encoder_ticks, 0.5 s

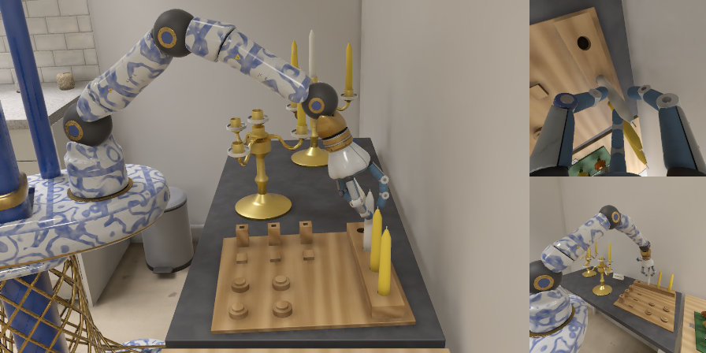R joints 39 46 3 75 -3 35 32, 589 -404 139, 33 -25 -91, 32 -88 36, 33, tips 0 -24 147, 21 12 146, -22 12 146. Torso joints 535. Base. Camera 74 -1270 653, 29 87 -40, 94 -34 -6
2492,2568,2079,2906,2010,2441,2413,33,0,-24,147,21,12,146,-22,12,146,535,0,0,2048

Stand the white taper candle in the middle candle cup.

2491,2595,2077,2917,2013,2400,2412,17,0,-15,147,14,8,147,-14,8,147,535,0,0,2048
